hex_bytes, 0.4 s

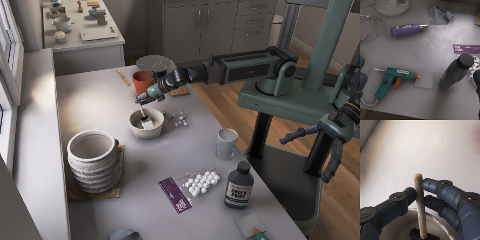R -154 744 1067, -70 66 26, 61 37 71, 5, tips 0 -12 145, 12 10 147, -12 11 147. L 349 556 554, -68 64 -36, -46 0 89, 126, tips 0 75 145, 12 -74 147, -12 -74 147. Camera 853, 2 62 78, 100 -3 0

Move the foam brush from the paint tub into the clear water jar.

8507B57A380A8217CDFFF800800800800800800800800800800800800800800800000800800800800800800800800800
